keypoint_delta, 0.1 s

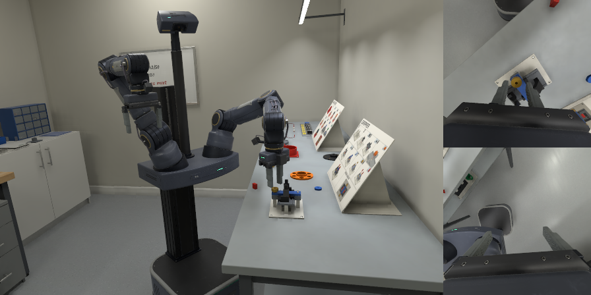R -292 183 1092, 0 100 0, -78 0 -63, 110. L 171 408 1048, 0 100 1, 80 -1 59, 37. Base. Camera 511, -1 25 97, 100 6 0

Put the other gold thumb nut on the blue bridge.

R500500500499500500499500500 L504472533493499507505500493 B500500500
